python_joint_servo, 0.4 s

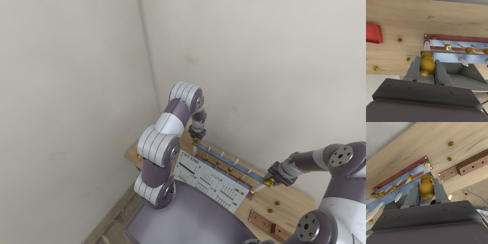R joints 7 28 28 98 0 26 -168, 432 -230 278, 0 0 -100, -32 -95 0, 35. L joints 5 23 36 94 0 27 168, 433 220 280, 0 0 -100, -13 -99 0, 36. Torso joints 866. Base. Camera 8 44 979, 55 36 -76, 55 -84 0
right.servo_j([0.115, 0.481, 0.496, 1.716, 0.004, 0.448, -2.932])
right.gripper.move(0.035)
left.servo_j([0.081, 0.406, 0.620, 1.635, 0.002, 0.476, 2.928])
left.gripper.move(0.036)
torso.move(0.866)
base.move(0.000, 0.000, 0.000)

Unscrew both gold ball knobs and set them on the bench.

right.servo_j([0.117, 0.479, 0.496, 1.717, 0.002, 0.449, -2.922])
right.gripper.move(0.047)
left.servo_j([0.081, 0.407, 0.619, 1.634, 0.005, 0.478, 2.917])
left.gripper.move(0.047)
